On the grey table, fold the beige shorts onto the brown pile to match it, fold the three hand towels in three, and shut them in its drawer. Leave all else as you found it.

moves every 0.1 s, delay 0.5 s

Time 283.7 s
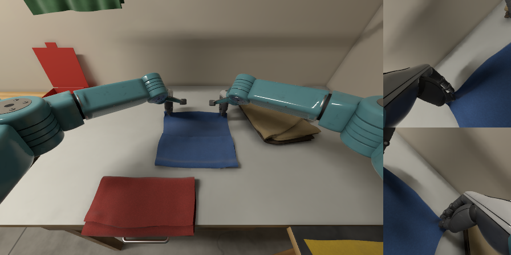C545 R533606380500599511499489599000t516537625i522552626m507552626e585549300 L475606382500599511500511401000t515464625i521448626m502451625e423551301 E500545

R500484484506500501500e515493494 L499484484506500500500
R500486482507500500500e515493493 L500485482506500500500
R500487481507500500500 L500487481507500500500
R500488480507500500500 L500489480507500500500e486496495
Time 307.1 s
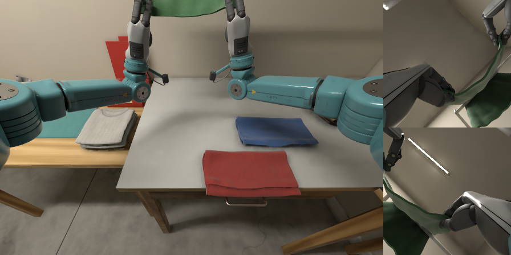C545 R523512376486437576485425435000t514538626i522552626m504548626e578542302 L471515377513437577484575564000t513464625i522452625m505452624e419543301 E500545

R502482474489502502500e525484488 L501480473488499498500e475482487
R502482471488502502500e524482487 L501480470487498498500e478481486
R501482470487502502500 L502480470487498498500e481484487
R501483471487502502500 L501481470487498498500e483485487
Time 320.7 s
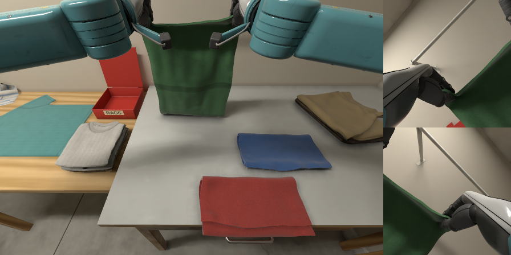C545 R527523367499559580500420559000t514538626i522551626m504548626e597524293 L471523366500560580500580440000t513464624i522453624m505452624e401523291 E500545

R500513483491501499500 L500514483492500500500
R500514483491500499500 L500514483491500501500
R500514484492500500500 L500514484491500501500
R501514484492500500500e503498498 L500514484491500500500
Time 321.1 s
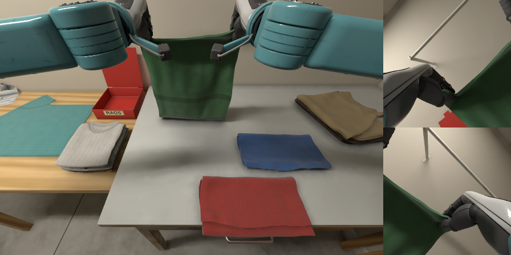C545 R527529360499567574500426567000t514538626i522551626m504548626e599525292 L471529360500567574501574433000t513464624i522453624m505452624e400524290 E500545

R500514483491500500500e502496498 L500514484492500500500
R500514484491500500500 L500514484492500500500
R500514484491500500500 L500514484491500500500
R500515484491500500500 L500515484491500500500e500498499
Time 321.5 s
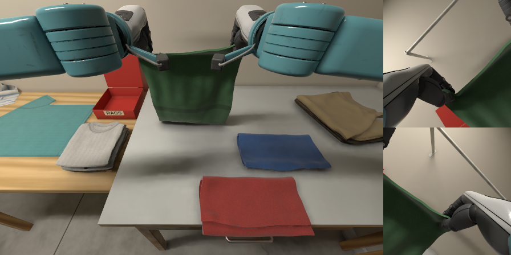C545 R527535352500575566500434575000t514538626i522551626m504548626e599525292 L471535352500575566500566425000t513464624i522453624m505452624e399523290 E500545

R500515484492500500500 L500515484492500500500e499496498
R500515484492500500500 L500515484492500500500
R500514484491500500500 L499515484491500501500
R500515485491500500500 L499515485491500501500
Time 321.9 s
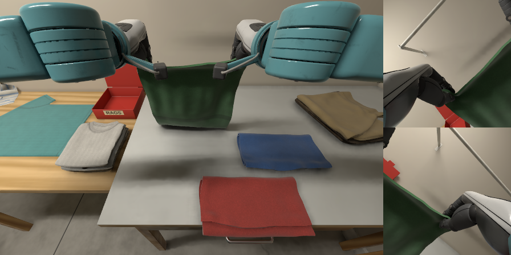C545 R527541345500583556500444583000t514538626i521551626m504548626e600524291 L472541345500583556500556417000t513464624i522454624m505452624e399524289 E500545

R500515485491500500500 L500515486491500500500
R500515485491500500500 L500515485491499500500
R500515485491500500500 L500515485490500500500
R500516485490500500500 L500515485490500500500
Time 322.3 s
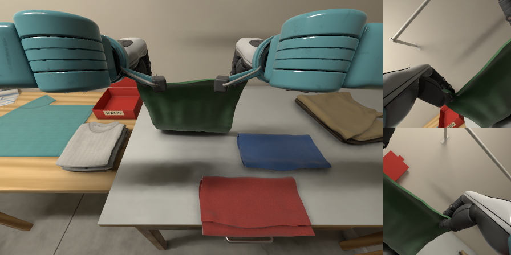C545 R527549337500590544500456590000t514538626i521551626m504548626e600525291 L471549337500590544500544410000t513464624i522454624m505452624e398524289 E500545

R500516485490500500500 L500516485491500500500
R500515486491500500500 L500516485491500500500
R500515486491500500500 L500516485490500500500
R500516485490500500500e500501500 L500516486490500500500
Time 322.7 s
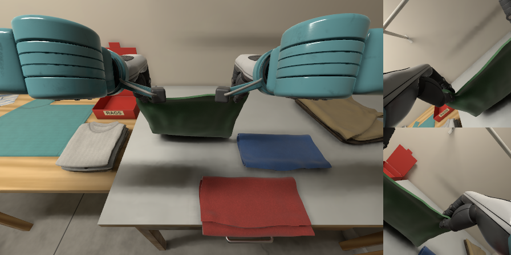C545 R527556330500595531500469595000t514538626i521550626m504548626e600527291 L472556330500595531500531405000t513464624i522454624m505452624e398525289 E500545

R500517485490500500500e500501500 L500516486491500500500
R500516486491500500500e500505501 L500516486491500501500
R500517486491500500500 L500516486490500501500
R500516486490500500500 L500516486490500500500
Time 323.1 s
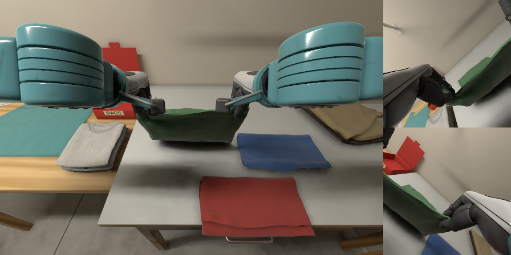C545 R527562324500598520500480598000t514538626i521550626m504548626e600529292 L472562323500598519500519402000t513464624i522454624m505452624e398527290 E500545

R500516486490500500500 L500517485491500500500
R500516486491500500500 L499517486491500500500
R500516487492500500500 L500516487491500500500
R500515489492500500500 L500514489492500500500e499503500
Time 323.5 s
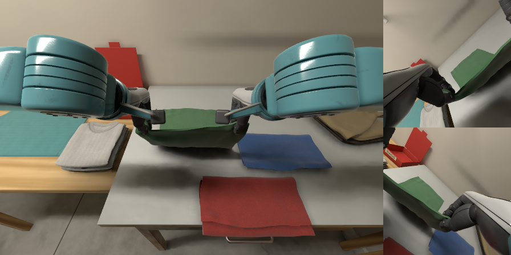C545 R527570316500600504500496600000t514538626i521550626m504548626e600531292 L472570316500600504500504400000t513464624i522454624m505452624e399530291 E500545

R500512490493500500500 L500512490494500500500
R501510492494500500500 L499509492495500500500
R500507494496500500500 L500507494495500500500
R500505496497500500500 L500506496
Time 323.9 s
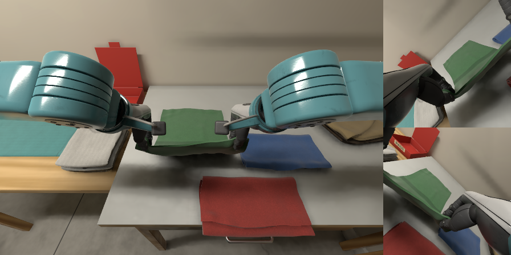C545 R527576310500600493500507600000t514538626i521550626m504548626e600534293 L472576310500600492500492400000t513464624i522454624m505452624e398533291 E500545

hold
L500501499499500500500
L500500500
hold
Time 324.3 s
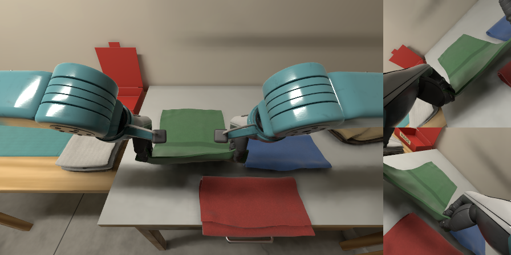C545 R527581306500599484500516599000t514538626i521550626m504548626e600537293 L472581306500599484501484401000t513464624i522454624m505452624e398534291 E500545

hold
R501502503499500500500 L500501503499500500500
R502503507497500500500 L501503507498500500500
R502505511496500500500 L502505511496500500500
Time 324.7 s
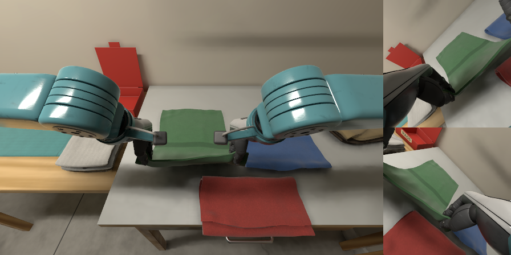C545 R527581306500599483500517599000t514538626i521550626m504548626e600537293 L472582306500598483501483402000t513464624i522454624m505452624e398535291 E500545

R502506514495500500500 L502505514495500500500
R503507516494500500500 L502506516494500500500
R503507518494499500500 L502508518494500500500
R502508519494499500500 L502509519494500500500
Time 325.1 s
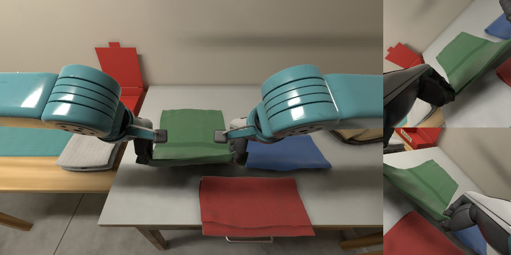C545 R527582307500598481500519598000t514538626i521550626m504548626e601538293 L472582307500598481501481402000t513464624i522454624m505452624e398535291 E500545

R501508520495500500500 L501508520495500500500
R500508520496500500500 L500508520497501500500
R500508520497500500500 L500508520497500500500i496521488
R501509519498500500500e495501503 L500508520497500500500
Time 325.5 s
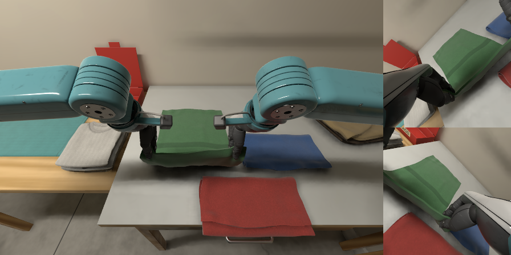C545 R528585315500596471500529596000t514538626i521550626m504548626e601540293 L473585314500596471501471404000t513464624i522454624m505452624e400538292 E500545

R501509519498500500500 L500509519498500500500
R500508519498500500500 L500509519498500500500
R500509519498500500500 L499509519498500500500
R500510519498500500500 L500510519498500500500
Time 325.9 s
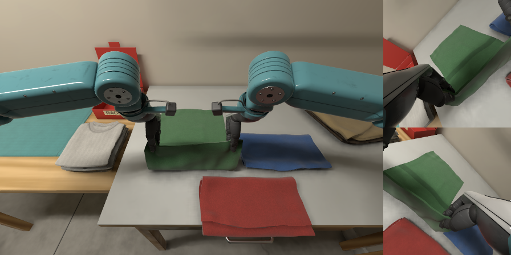C545 R528588322500594466500534594000t514538626i521550626m504548626e599542294 L473588322500594466500466406000t513464624i522454624m505452624e403540294 E500545

R500510519498500500500 L500511518498500500500e508502504
R500511519498500500500 L500511518498500500500
R500512518498500500500 L500511518498500500500
R501512517 L499512517498500500500
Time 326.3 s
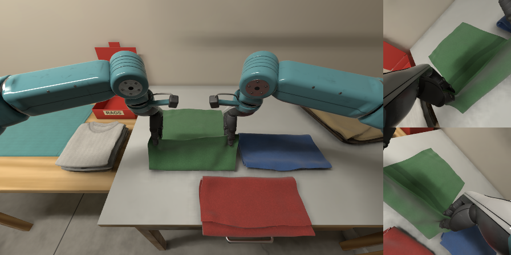C545 R528592330501593462500538593000t514538626i521550626m504548626e596543296 L473592330500593463500463407000t513464624i522454624m505452624e406542296 E500545

R500513515499500501500 L500513516499500500500
R501513513498501500500 L500513513499500500500
R500513511 L500513511499500500500
R500512509500500500500 L500512508
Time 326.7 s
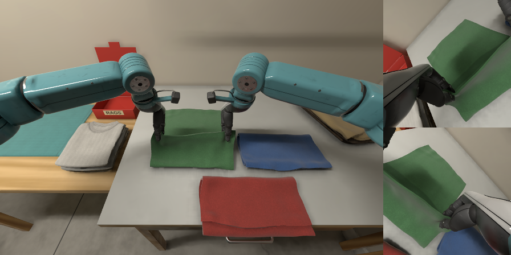C545 R528597339501591459500541591000t514538626i521550626m504548626e591545298 L473597339500591459500459409000t513464624i522454624m505452624e410544297 E500545

R500511506 L500511506
R500508504 L500508505500500500500
R500506503499500500500 L500505503
L499503502
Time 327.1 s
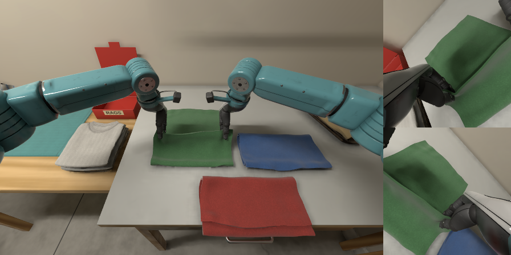C545 R528602344500590457500543590000t514538626i521550626m504548626e588548299 L473602344500590457500457410000t513464624i522454624m505452624e413546299 E500545

hold
L500500500
hold
R501500500501500500500t506539480i497477488 L500500499t506464482
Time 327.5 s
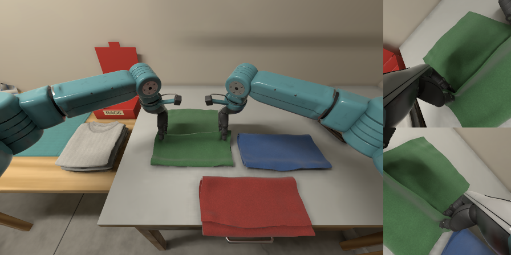C545 R528606346500590456500544590000t514538625i521550626m504548626e586550299 L473606346500590457500457410000t513464624i522454624m505452624e415548299 E500545

R501501498504500500500t504527488i498487493m500496495 L500501497503500500500t505475489i498510494m500502497
R500502496507500500500t502502497i499507500m500511499 L499503496507500500500t503498497i500490501m500487500
R500503497509500500500t501483500i500521500m500521500e511498495 L499503496509500500500t502514500i501475502m500476501
R500502499510500500500t502479500i501520500m501518500 L500502498509500500500t502519501i500475501m500478501
R500501500510500500500t501480500i501519499m500516500 L501501500510500500500t501519502i499479500m500485501
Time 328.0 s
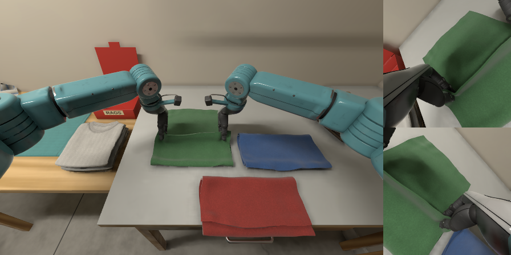C545 R528606346500590457500543590000t514538626i521550626m504548626e586550299 L473606346500590457500457410000t513464624i522454624m505452624e415549299 E500545

R500501500511500500500t500492499i500508499 L501501501511500500500t500508500i499492499
R500501501512500500500i500502500 L500500501512500500500i499499500m500499500
R500500501511500500500t500501500m500501500 L500500501512500500500t500499500e492499497
R500500501511500500500 L500500501511500500500i500501500
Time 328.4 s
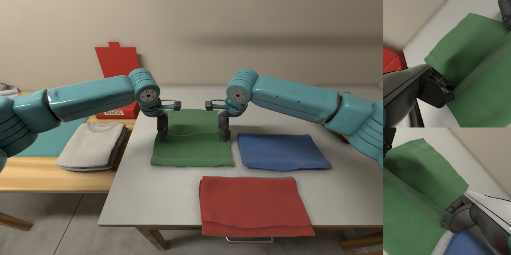C545 R529607345500595468500532595023t515528625i521567626m504566626e590550298 L473607345500595468500468405024t515472624i522434626m504432625e411549298 E500545

R499500501512500500500i500499500 L500500502511500500500
R499500501512500500500 L500500501512500500500
R500500501511500500500 L500500501512500500500
R501501503509500500500 L500501502510500500500
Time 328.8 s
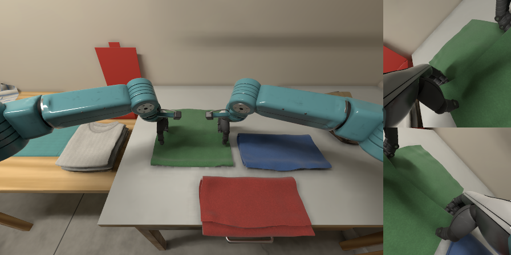C545 R528608346500598483500517598039t515519624i521574625m504573625e594551296 L473608346500598483500483402039t515480624i521426626m504426625e407550296 E500545

R500502505507500500500 L500502504507500500500
R500502507505500500500 L500501508505500500500
R500500509504499500500 L500500510503500500500
R500500511e498497501 L500500511502500500500
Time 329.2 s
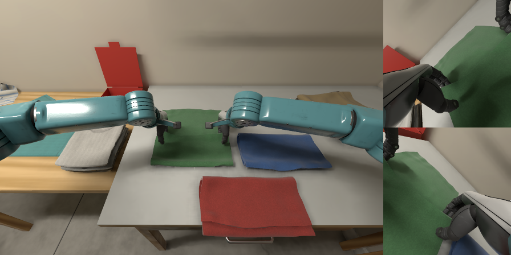C545 R528607347500600500500500600038t515520624i521573625m504573625e596553294 L473607347500600500500500400038t515480625i521427625m504427625e405551294 E500545

R500500512502500500500 L500500511502500500500
R500499511503500500500 L500500511503500500500
R500499511 L500499511
R500494513 L500494513
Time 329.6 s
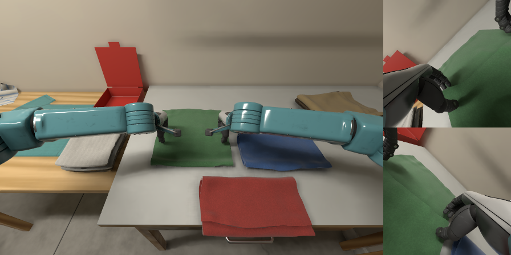C545 R528608350500600510500490600038t515520624i521573625m504573625e597554294 L473608350500600510500510400038t515480625i521427625m504427625e405552294 E500545

R500489516499500500500 L500489516499500500500
R500487520497500500500 L500487520497500500500e508489506
R500488523497500500500 L500488524497500500500e511488507
R500488526497500500500 L500489525497500500500
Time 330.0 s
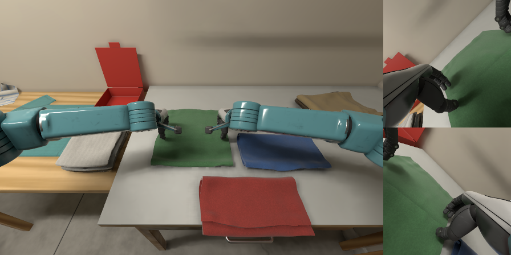C545 R528608356500599513499487599038t515520624i521573625m504573625e595554295 L473608355500599513500513401038t515480625i521427625m504427625e406553295 E500545

R500489525497500500500 L501489524497500500500
R500493522497500500500 L500492522497500500500
R500496518 L500496519498500500500
R500499510499500500500 L500499511
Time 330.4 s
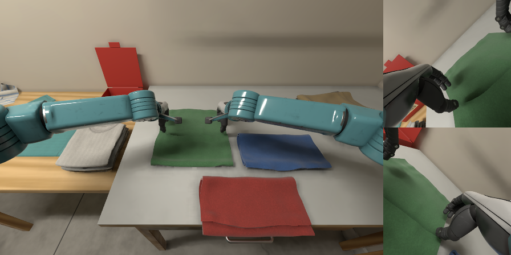C545 R528603364500599510499490599038t515520624i521573625m504573625e592551297 L473603364500599510500510401038t515480625i521427625m504427625e410549297 E500545

hold
R500500500e500496500
hold
hold
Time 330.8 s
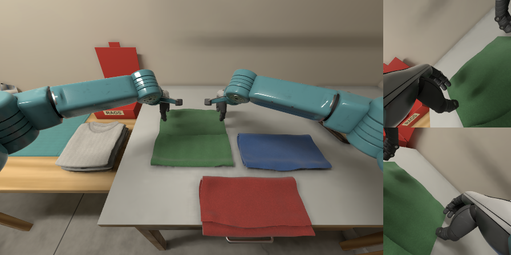C545 R528600372500600506499494600038t515520624i521573625m504573625e586549300 L473600372500600506500506400038t515480625i521427625m504427625e416547300 E500545

hold
hold
R500500505 L499500504499500500500
R500501510499500500500 L498501510
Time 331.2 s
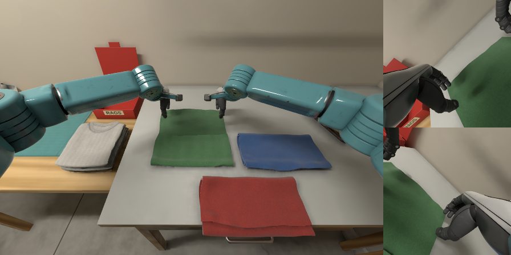C545 R528600374500600505499495600038t515520624i521573625m504573625e585548300 L473600374500600506500506400038t515480625i521427625m504427625e416547300 E500545

R500504514 L497504515498500499500
R500506517498500500500 L497506517498500500500
R500508518497500500500 L498507518498500500500
R500510517497500501500 L499510518497500500500
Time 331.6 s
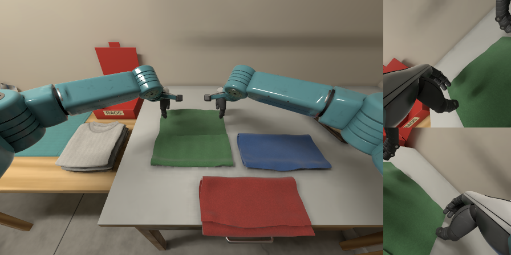C545 R528600376501600505499495600038t515520624i521573625m504573625e584548300 L473600375500600505500505400038t515480625i521427625m504427625e417547300 E500545

R500514515496501500500 L499514516496500500500
R500517513496500500500 L500517512496500500500
R500517508498500500500 L500517507
R500515503 L500515503
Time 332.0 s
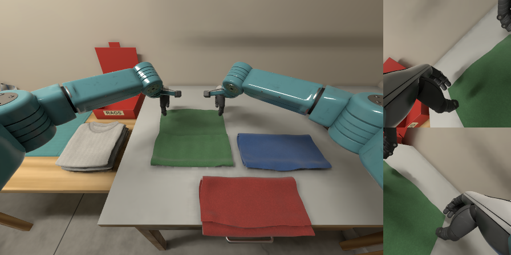C545 R528602382500600502499498600038t515520624i521573625m504573625e578549302 L472602381500600502500502400038t515480625i521427625m504427625e422548301 E500545

R500512501 L500512501
R500508501 L500508501
R500505500 L500505500
hold
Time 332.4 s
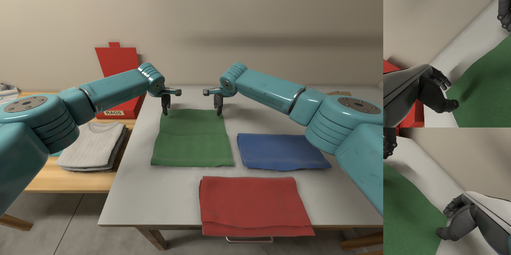C545 R528609387500600496500504600038t515520624i521573625m504573625e569552303 L471609386500600496500496400038t515480625i521427625m504427625e432552303 E500545

Rm500501500
Ri500501500 L500504500
Rt500503500i500498500m500498500 Lt500497500i500502501m500502501
Rt500505500i500496500m500496500 Lt500494500i500504501m500504501
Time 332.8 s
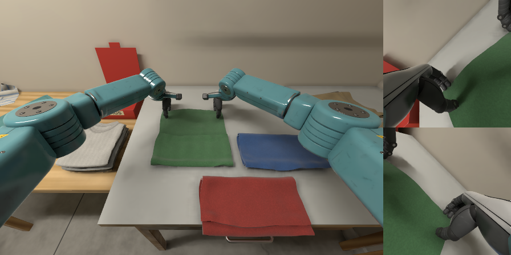C545 R528612387500600497500503600037t515520624i521573625m504572625e568554303 L471612387500600497500497400038t515480625i521427625m504427625e433554303 E500545

Li500505500m500504500
Rt500505500i500496500m500496500 Lt500494500i500507500m500505500
Rt500505500i500496500m500496501 Lt500495500i500508500m500505500
R501504499500500500500i500496500 Lt500495500i500506500m500505500
Rt500505500i500495500m500496500 L500504499t500494499i500508499m500505500
R501504499t500505500i500495500m500495500 Lt500494499i500508499m500505500
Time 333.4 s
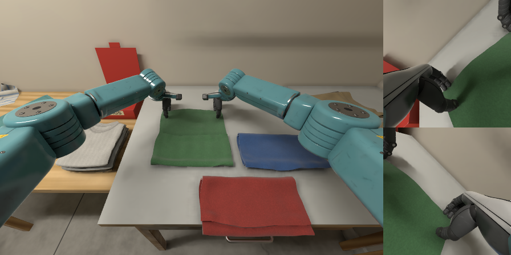C545 R528612387500600497500503600033t515523624i521571625m504570625e568554303 L471612387500600498500498400033t515477625i521429626m504430626e432553303 E500545

Rt500505500i500495500m500495500 L500504499500500500500t500494499i500508499m500505500
Rt500505500i500495500m500496500 Lt500495500i500503500m500505500
Rt500506500i500495500m500495500 L499504499t500496500m500505500
R501503499t500506500i500495500m500495500 Lt500496500i500499500m500505500
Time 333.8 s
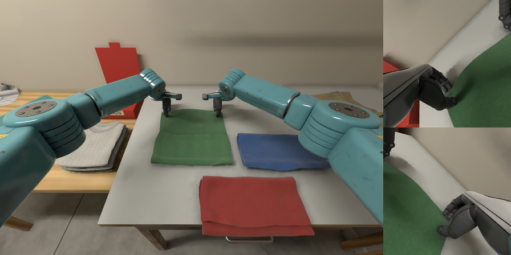C545 R528612387500600498500502600024t515527625i521567625m504566625e568554303 L471612387500600498500498400022t515473625i521435626m504435625e432553303 E500545

Rt500506499i500495500 Lt500495500m500505500
Rt500507499i500495500m500495500 Lt499494500m500505500
R500503500500500500500t500506499i500494500m500495500 Lt499494500m500506500
Ri500494500m500495500 L499503499500500500500t499493499m500506499
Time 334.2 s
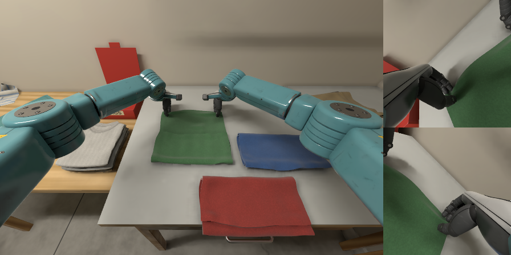C545 R528612387500600498500502600013t515532625i521561625m504560625e568554303 L472612387500600498500498400011t516468625i521441626m504442625e432554303 E500545

Rt500503500i500493499m500494500 Lt500497499m500507499
Rt500502499i500492498m500494499 L499504500t500495499i500501500m500502499
R501504499m500494499 Lt501483494i499510497m500505497
Rt501518495i499489496m500495497 Lt503470488i499517493m500508495
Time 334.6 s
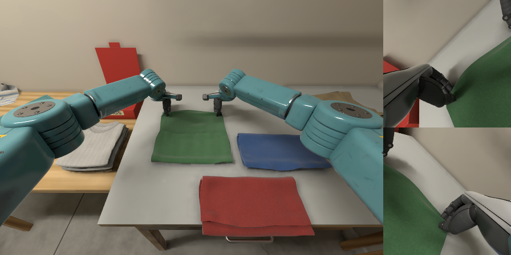C545 R528612387500600498500502600005t515536625i521556626m504555625e569554303 L472612387500600498500498400007t516465625i521441626m504445626e432554303 E500545

Rt503531488i498482492m501491495 Lt504462481i499522490m501512493
Rt505540481i497476488m501488493
Ri497475487 Lt503470483i500514493
R501498498502500499500 L500497498502500500500e492495500
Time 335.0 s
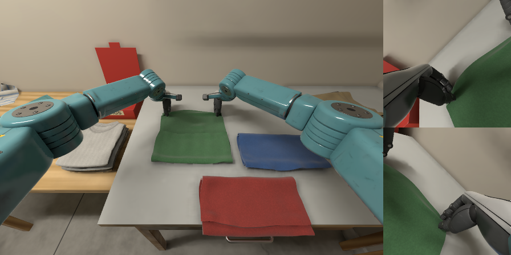C545 R528611387500600498499502600002t515534626i522552626m504551626e569554303 L472612387500600499500499400005t516464625i521441626m504449626e431554303 E500545

R500489495506500500500 L500489495505500500500
R500485494508500500500t504538481 L499485494508500500500t503468483
R501486493508500500500e520492497 L499486493508500500500
R500492495506500500500 L499492495506500500500
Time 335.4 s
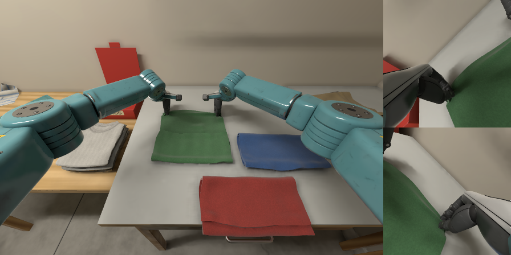C545 R528612387500600498499502600000t515536625i520550626m506551626e569554303 L472612387500600499500499400000t517457624i518449623m507448626e431554303 E500545

R500497498 L500497498
hold
L500500500
hold
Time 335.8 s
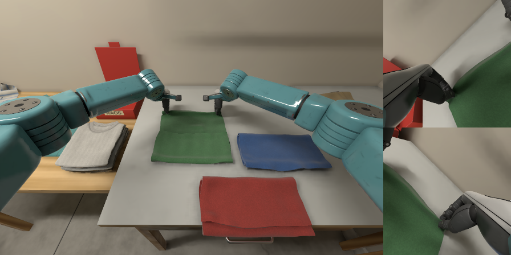C545 R528607385500600507499493600000t516536625i521550626m508551626e577552302 L471607385500600507500507400000t517458624i518450623m507449625e423551301 E500545

hold
hold
hold
hold
